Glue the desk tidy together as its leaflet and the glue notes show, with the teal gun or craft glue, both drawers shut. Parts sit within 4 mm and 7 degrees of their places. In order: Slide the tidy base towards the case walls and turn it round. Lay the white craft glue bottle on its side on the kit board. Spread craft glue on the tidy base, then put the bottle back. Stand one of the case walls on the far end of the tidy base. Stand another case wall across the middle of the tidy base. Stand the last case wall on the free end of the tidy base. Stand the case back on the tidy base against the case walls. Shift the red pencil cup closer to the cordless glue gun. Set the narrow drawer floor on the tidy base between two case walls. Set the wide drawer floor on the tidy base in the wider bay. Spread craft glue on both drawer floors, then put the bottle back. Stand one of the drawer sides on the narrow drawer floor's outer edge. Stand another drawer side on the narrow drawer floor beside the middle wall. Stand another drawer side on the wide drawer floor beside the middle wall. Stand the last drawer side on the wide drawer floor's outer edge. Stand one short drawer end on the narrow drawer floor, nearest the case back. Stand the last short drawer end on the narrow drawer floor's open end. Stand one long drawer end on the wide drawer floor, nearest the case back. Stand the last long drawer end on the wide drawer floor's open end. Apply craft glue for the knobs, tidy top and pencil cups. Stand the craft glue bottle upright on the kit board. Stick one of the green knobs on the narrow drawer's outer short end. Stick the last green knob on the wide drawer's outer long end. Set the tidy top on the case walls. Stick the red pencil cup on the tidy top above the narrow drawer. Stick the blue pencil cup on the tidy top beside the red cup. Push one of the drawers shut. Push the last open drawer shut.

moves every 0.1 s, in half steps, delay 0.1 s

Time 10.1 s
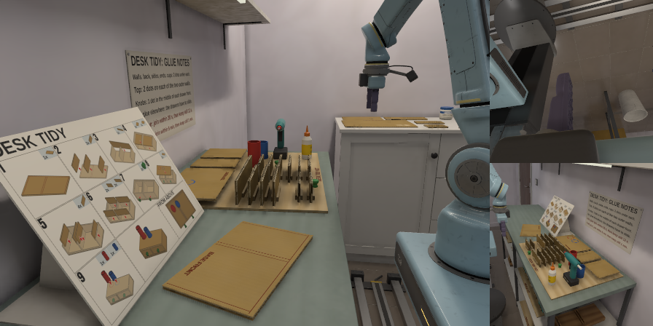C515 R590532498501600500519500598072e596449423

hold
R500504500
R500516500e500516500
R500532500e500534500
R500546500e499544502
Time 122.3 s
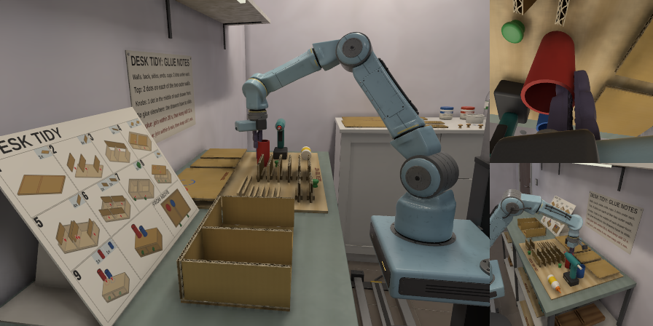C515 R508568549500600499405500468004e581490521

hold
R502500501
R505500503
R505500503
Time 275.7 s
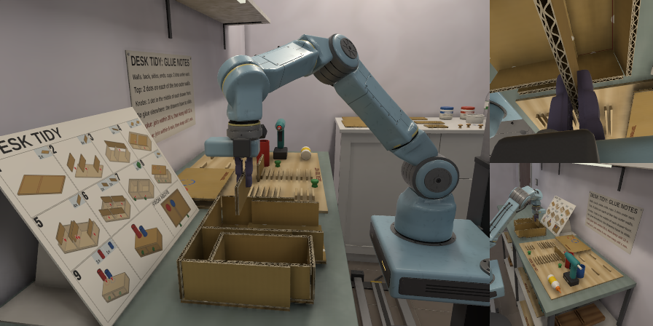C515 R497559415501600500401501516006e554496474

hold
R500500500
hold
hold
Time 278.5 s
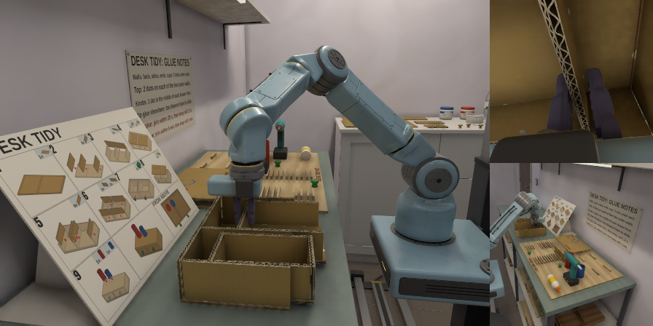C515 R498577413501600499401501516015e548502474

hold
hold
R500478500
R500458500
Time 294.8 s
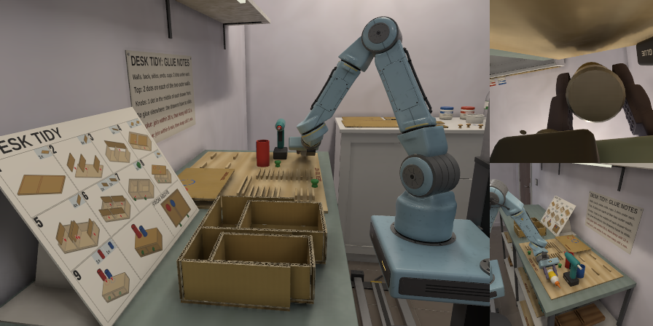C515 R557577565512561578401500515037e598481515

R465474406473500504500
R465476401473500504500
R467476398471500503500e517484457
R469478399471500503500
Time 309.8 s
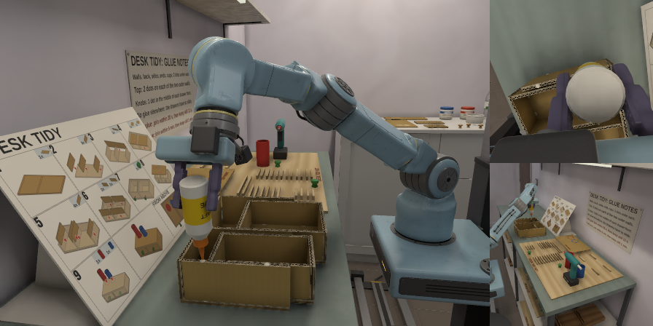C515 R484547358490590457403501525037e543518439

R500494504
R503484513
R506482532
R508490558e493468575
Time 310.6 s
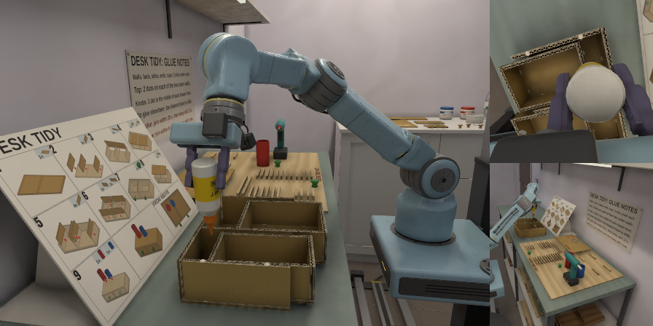C515 R487544375490590457403501525037e543509460

R516500605e525468600
R516498605e529472596
R516498605e532476591
R516500605e537480586
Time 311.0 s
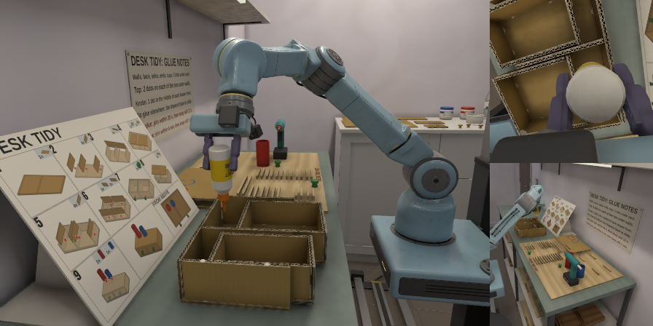C515 R491543399490589456403501525037e549501483

R514500599e536484579
R511500584e531490563
R507506557e521496542
R503516533e509502527
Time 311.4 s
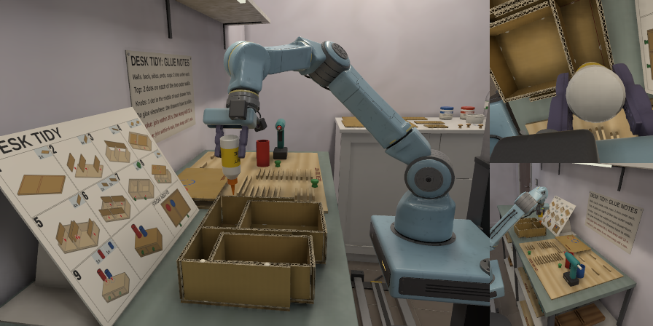C515 R494543420490589456403501525037e557498500

R503516513e502502514
R501508503e500502504
hold
R500500500502500501490
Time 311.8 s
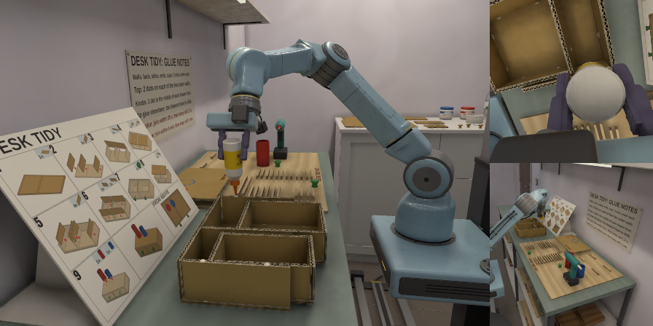C515 R495546424490589456403501525037e558498504

hold
R500500500500500500500
hold
hold
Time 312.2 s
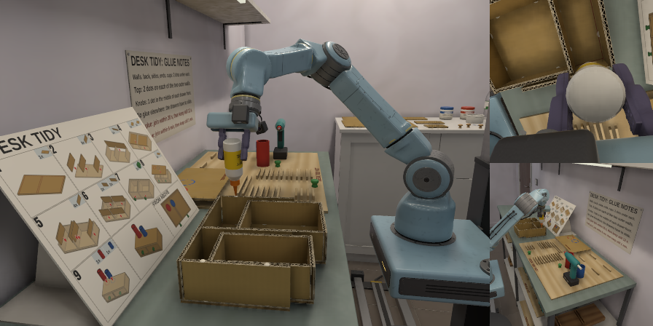C515 R495546424490590457403501525037e558498504

hold
R500498500500500500506
hold
hold
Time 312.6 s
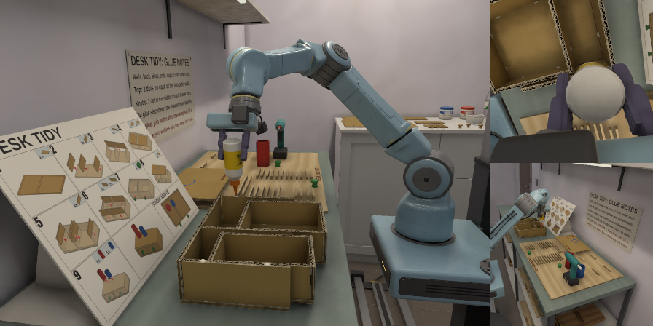C515 R495546424490589456403501525037e558498504

R506490496
R516482495
R537486494
R554494492
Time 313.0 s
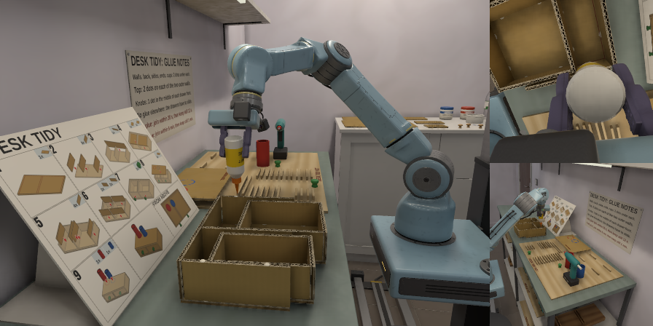C515 R496544424490589456403501525037e559497504

R570498491
R577498490e546472515
R570500491e538478513
R551504493
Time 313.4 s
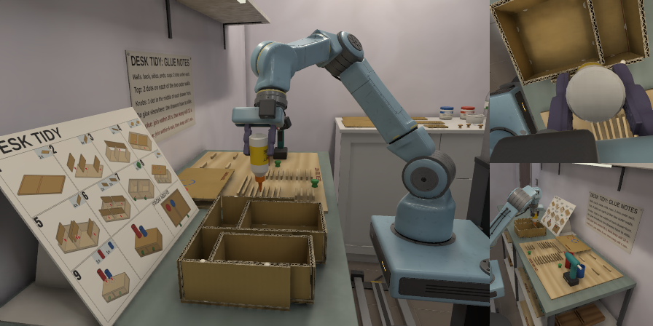C515 R513542421490589456403501525037e570490507

R529512497
R513516500
hold
R502502501
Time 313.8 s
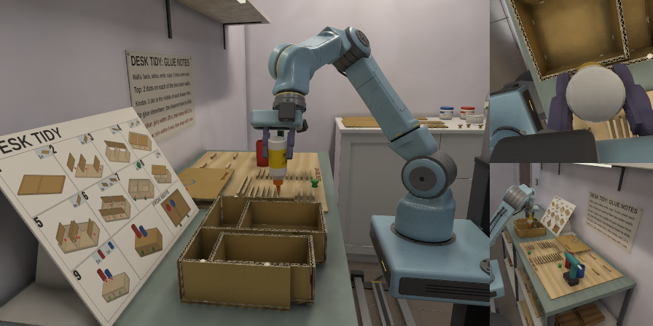C515 R518545421490589456403501525037e572489507

hold
R500500500500500500490
hold
hold
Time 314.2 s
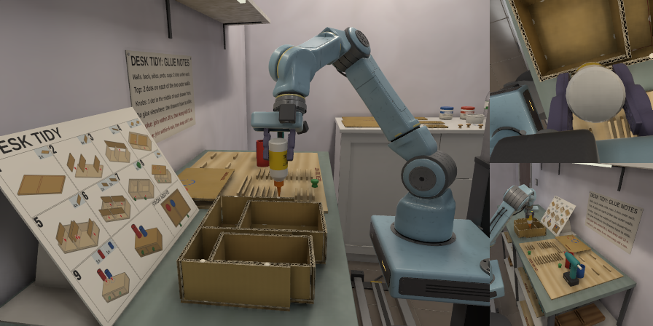C515 R518545421490589456403501525037e572489507

hold
R500500500500500500506
hold
hold
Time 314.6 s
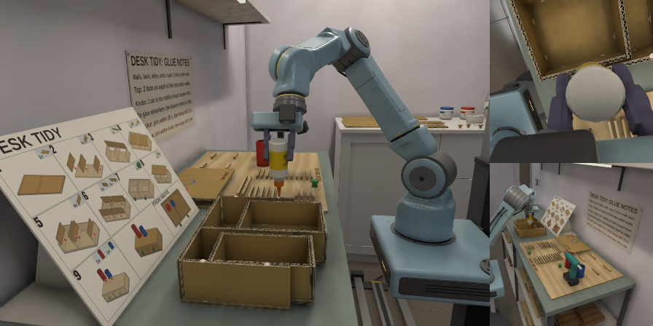C515 R518545421490589456403501525037e572489507

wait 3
R498486499
R496476500500502500500
R486482511503506499500
R474498525506510496500
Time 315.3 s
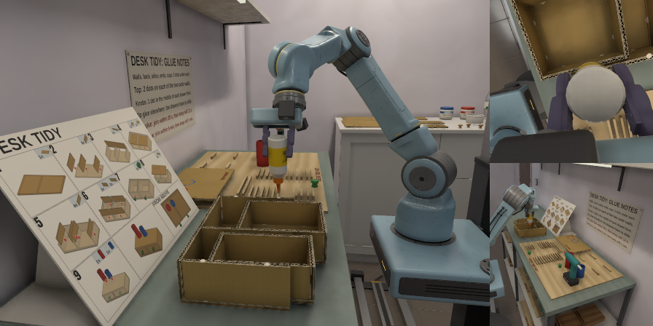C515 R518542421490589457403501526037e573488507

R456508542510516494500
R441512557514520491500
R431512568516524490500
R427514573517528489500
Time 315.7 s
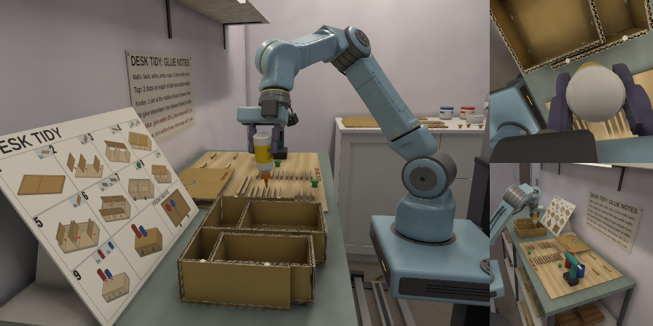C515 R509544429490593464407504536037e571489505

R425514572517528489500e465520489
R422516572519528489500e459526488
R424516573518528491500
R426514574519528489500
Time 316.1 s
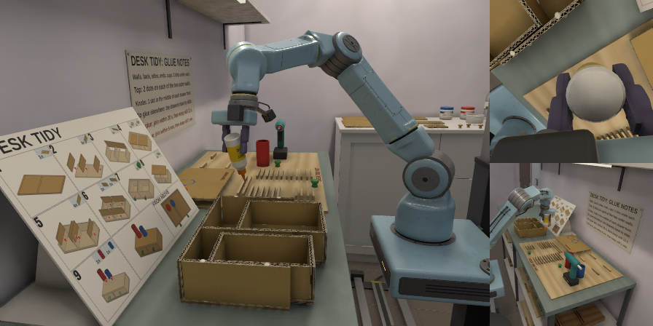C515 R493547445492597478417506555037e564493503

R425514576517528489500
R426514570517526489500
R429512567516526490500
R438512560515524492500
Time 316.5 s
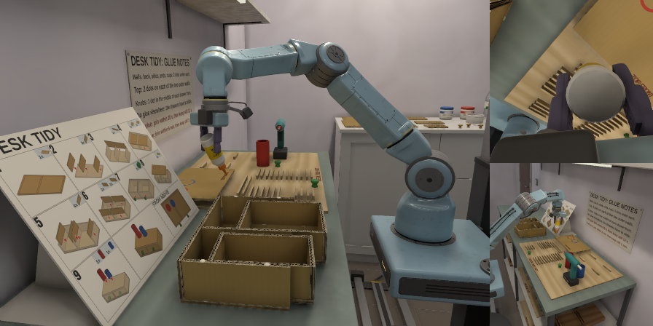C515 R477551462498600492430504572037e553500498

R454508546513518493500
R469506529509512496500
R486504515
hold
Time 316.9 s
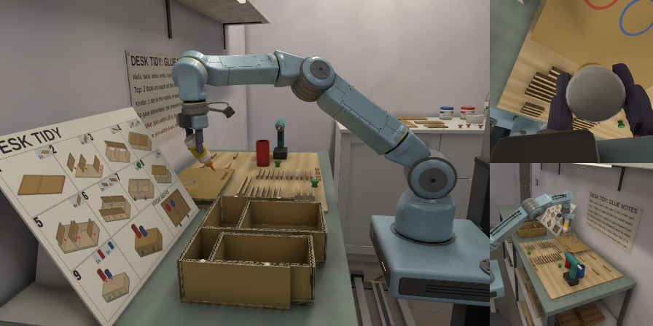C515 R466553472503600501441501581037e544508492

hold
hold
R492498498498504504500
R482498495495510509500
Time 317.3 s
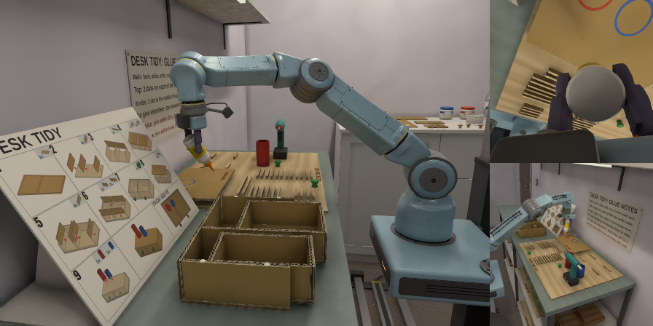C515 R465553473503600501442500582037e544509492

R472500493493514514500
R466500492492518520500
R464500491490522524500e502502521
R463502488490522524500
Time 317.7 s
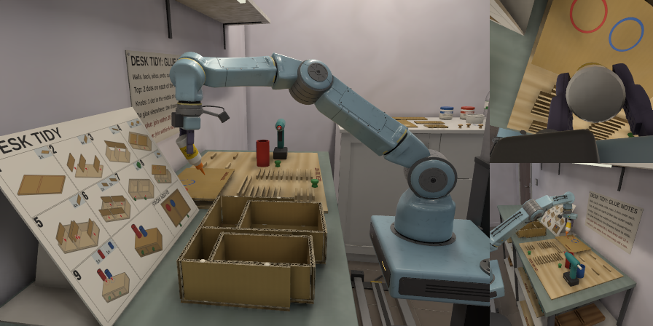C515 R459553471490599497452498588037e543510493

R463504490490522524500
R463504488489524526500
R466504487487524525500
R471504487489520521500
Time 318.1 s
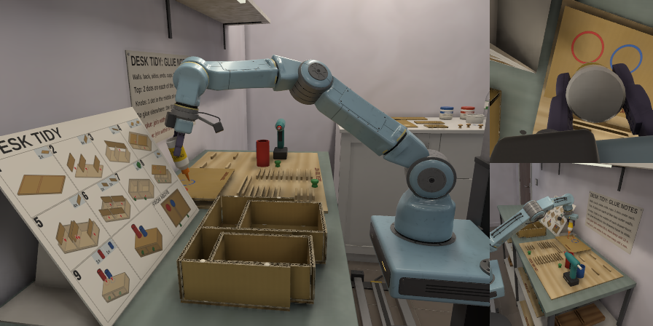C515 R451554469471595492469498595037e544510496

R475506492493516519500
R481506493494514515500
R489512495495508509500
R496518498498504504500
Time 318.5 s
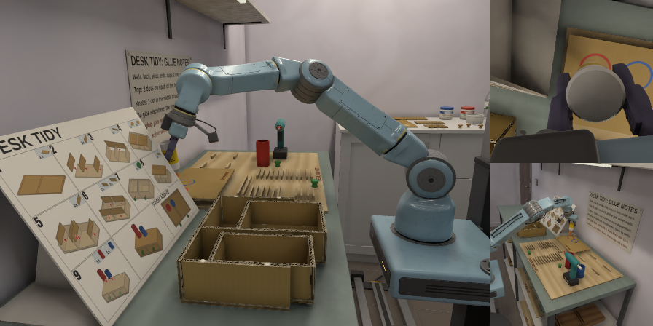C515 R446556467459591491481501598037e545509498

R499514502499502502500
R502504501
hold
hold
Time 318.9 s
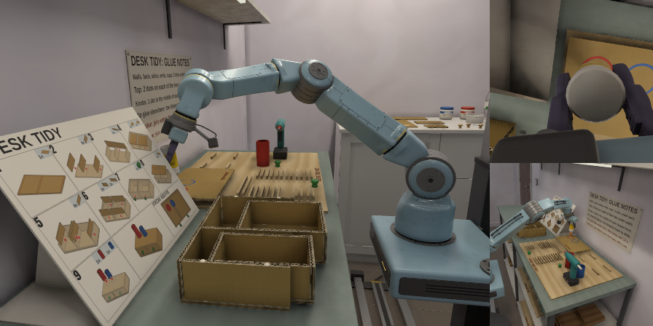C515 R446558467457590491482501598037e545510499

R500500500500500500490
hold
hold
hold
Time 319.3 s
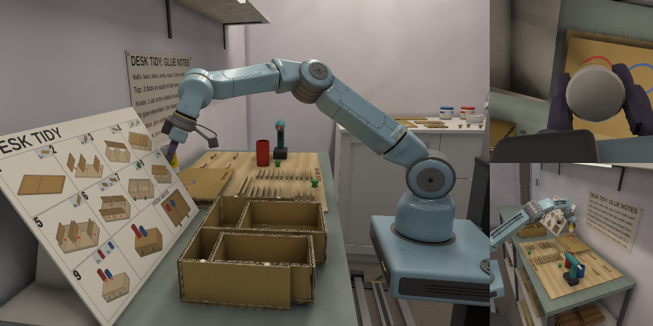C515 R446558467457590491482502598037e545509499

R500500500500500500506
hold
R500498500
R500490504
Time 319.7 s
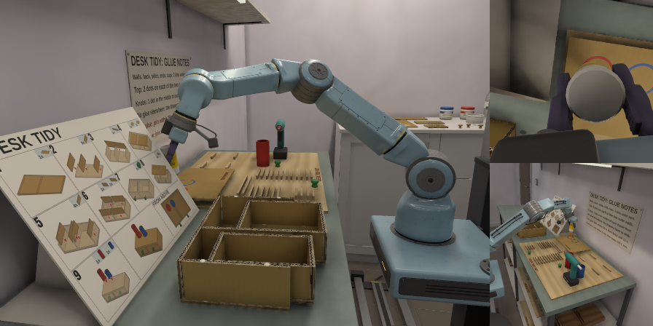C515 R446558467457590491482502598037e545510499

R500482509
R502486519
R504498527
R503510520
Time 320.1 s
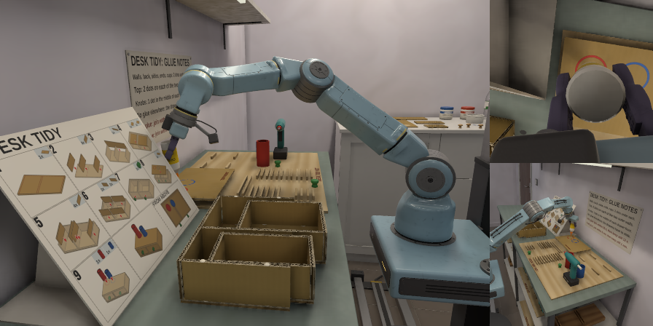C515 R446556471457590491482502598037e546509501

R503514508
R502510501
hold
hold
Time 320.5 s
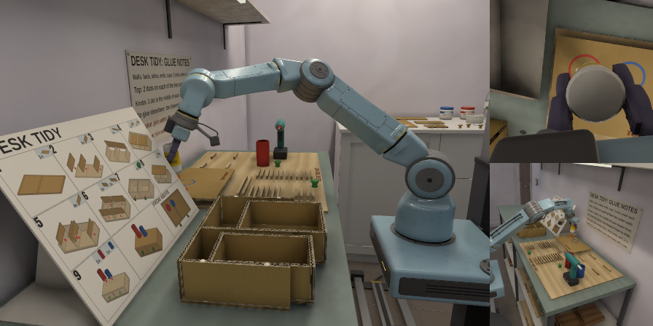C515 R447558472457590491482502598037e546509502

R500500500502500501490
hold
hold
hold
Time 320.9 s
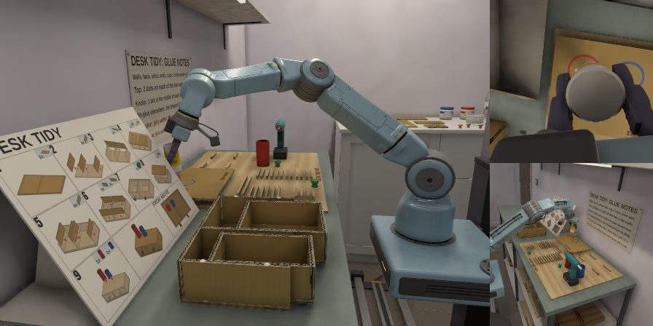C515 R447558472457590491482501598037e546509502

R501500498500500500506
hold
R500498500
R499490506
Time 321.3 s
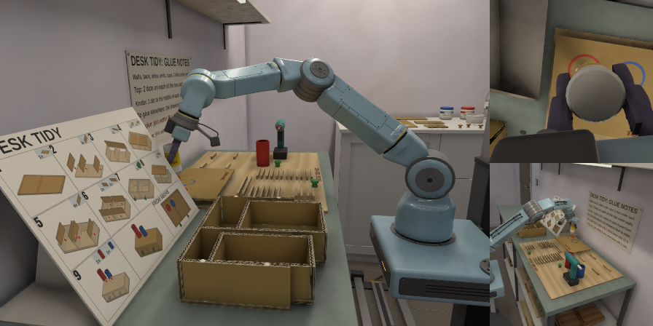C515 R447558472457590491482501598037e547509502

R500482513
R504484531e505502521
R506492546e509502531
R506502550
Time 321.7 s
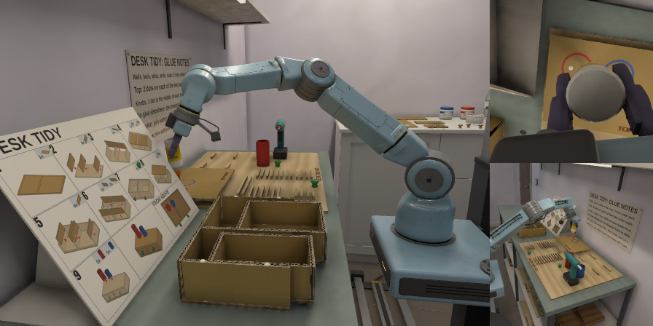C515 R447555477457590491482501598037e547509504

R506504541
R507510526
R505516512
R502512501
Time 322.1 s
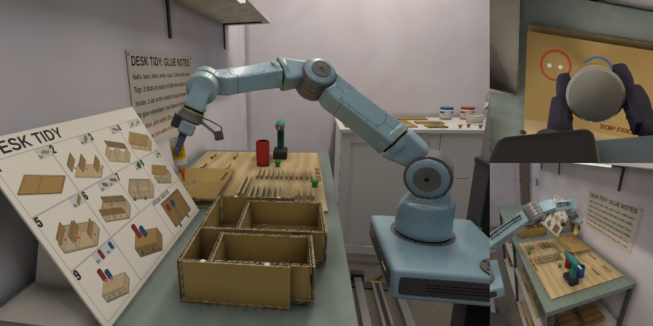C515 R449557484457590491482501598037e550508509

hold
hold
R500498500500500500490
hold
hold
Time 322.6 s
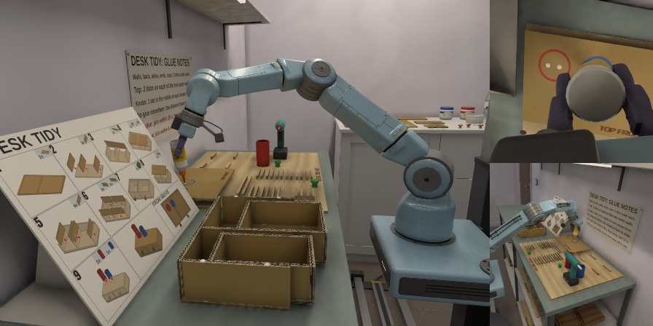C515 R449558484457590491482501598037e550509510

R500500500
R500500500500500500506
hold
R499498502
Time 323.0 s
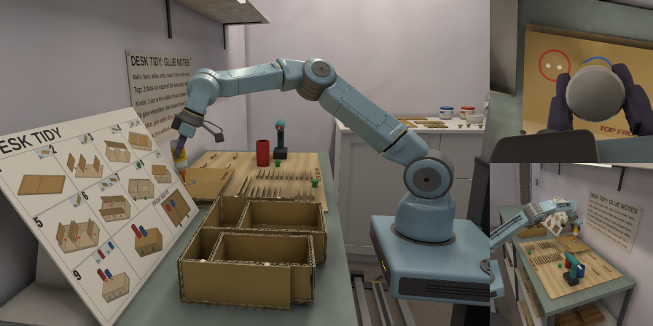C515 R449558484457590491482501598037e550509510

R500490504
R500484509
R503486520
R504498527
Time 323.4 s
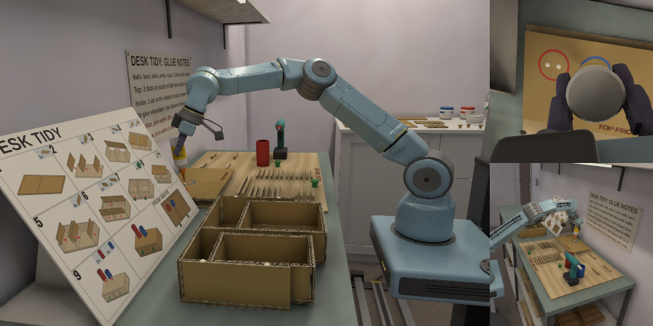C515 R449556485457590491482501598037e550508510

R503508520
R503516508
hold
hold
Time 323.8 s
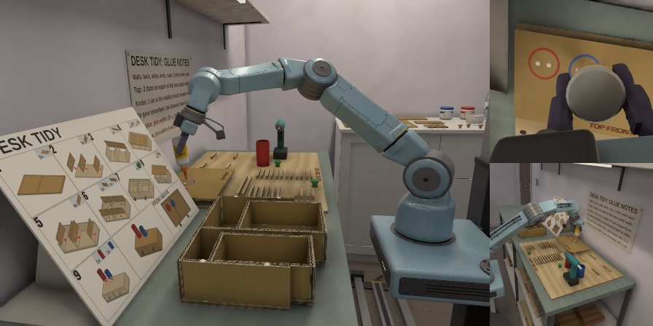C515 R449557489457590491482501598037e551508512

hold
R500500500500500500490
hold
hold
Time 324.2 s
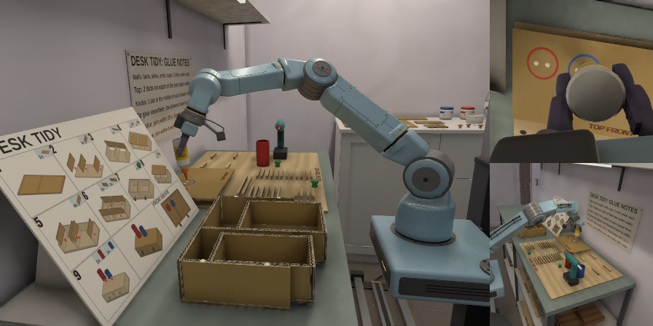C515 R449558489457590491482501598037e551508512

hold
R500500500500500500506
hold
hold
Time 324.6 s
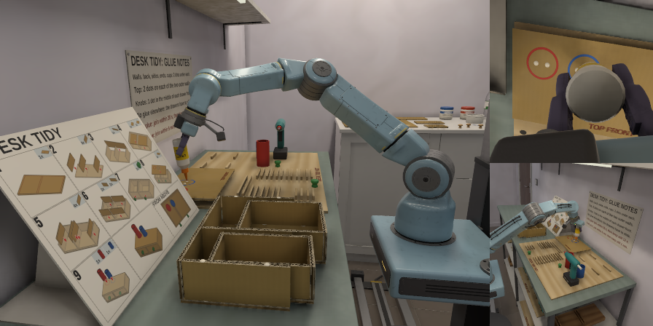C515 R449558489457590491482501598037e551509513

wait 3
R500484500
R501472503501498498500
R513474509505496496500
R526484520508494493500
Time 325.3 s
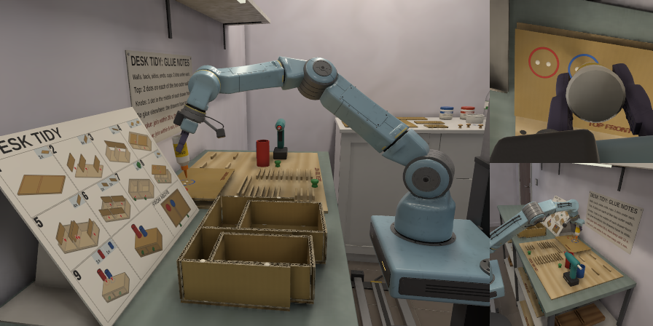C515 R450555489458590491481501598037e551508512

R545480534514488487500
R562476545518484482500
R573472551521482481500
R579472556522480480500e545466509
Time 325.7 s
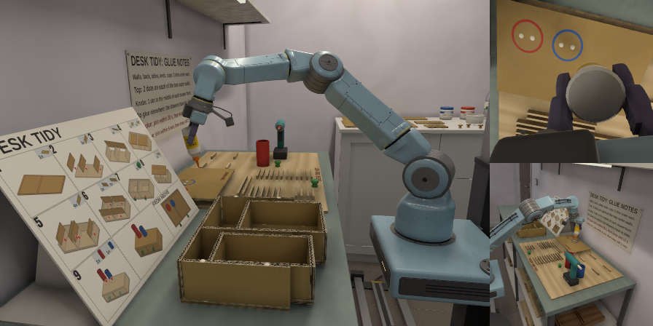C515 R459551496466594496473494596037e557503512

R580474559523480478500e546468508
R579474561524480476500e544466502
R578476558524480476500
R578478558523480478500
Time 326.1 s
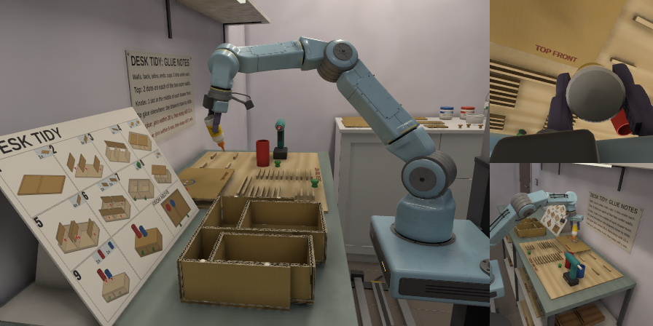C515 R476545509481598508457484589037e567495514

R578478558523480478500
R578480558523480478500
R579482561523480478500
R579484561524480479500
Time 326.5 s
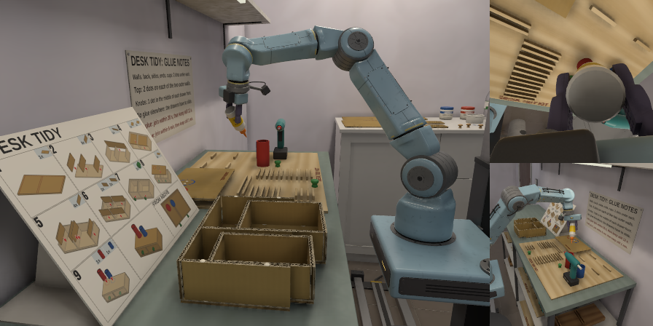C515 R493540521494597523441478578037e578487512

R578486558524480479500e549474487
R578488558523480478500
R577492560523480478500
R575494559523480478500
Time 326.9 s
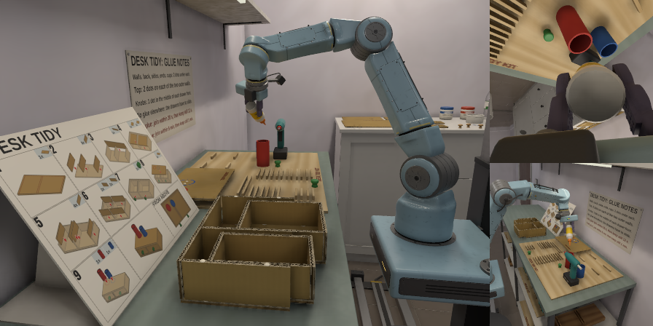C515 R510537535505592539426477564037e589481509

R575498559523482478500
R577502560524480479500
R576506557524480479500
R575512556522480480500
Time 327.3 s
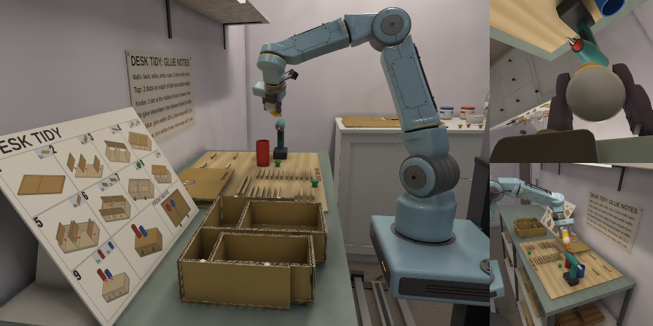C515 R527537548512582556414480547037e600476502

R574522558522480480500
R575530559523482478500
R569544554522482480500e519496498
R564558551521482481500
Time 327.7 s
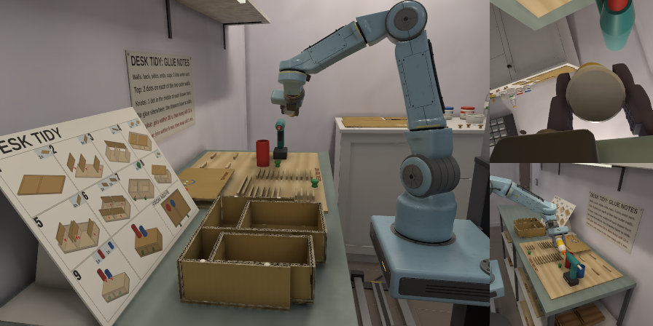C515 R544541560515569570406489531037e607473497

R557574543517484484500
R543586534513488489500
R531594523509492491500
R521598515507494495500
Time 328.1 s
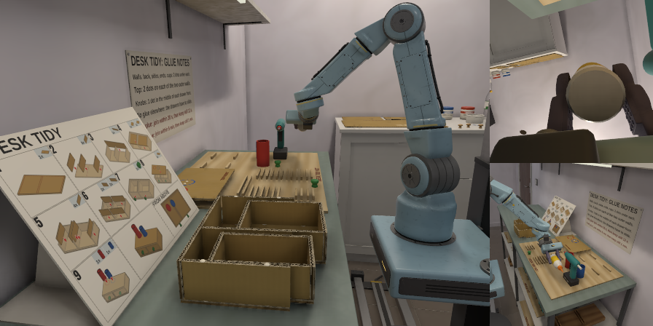C515 R556557570514558580402497519037e607475503

R512590508504496497500e466538579
R505580503503498499500e467540573
R502558501
R500540500
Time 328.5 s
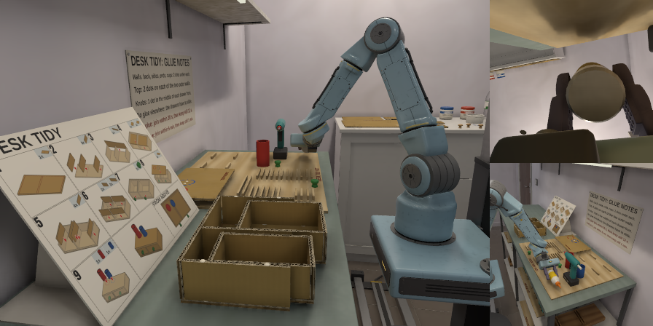C515 R560577572513555583401499516037e600482519

R500518500
hold
hold
R500500500500500500510
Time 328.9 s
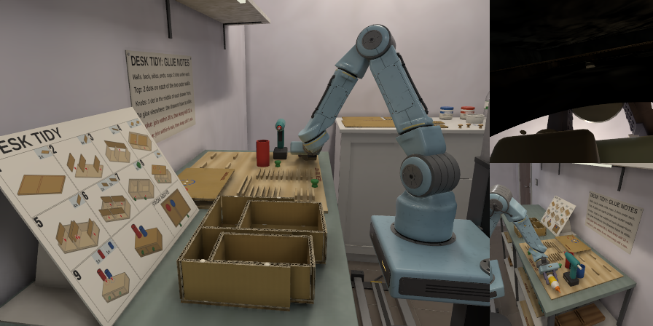C515 R560582572513554583401499516037e597485523

R500502500500500500507
hold
R500500500
hold
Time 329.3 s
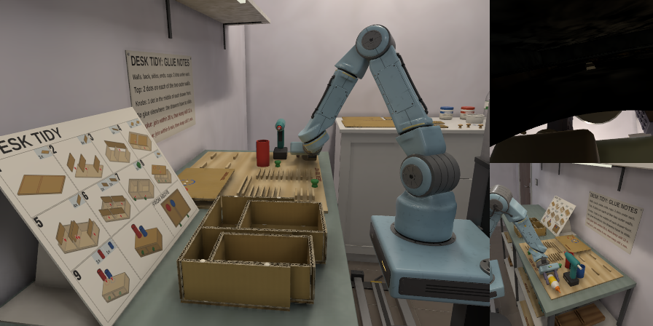C515 R560583572513554583401499516044e597485523

R503498499498500499500
R507498499496500500500
R505498498493500501500
R501500498486500502500
R499502497479500502500
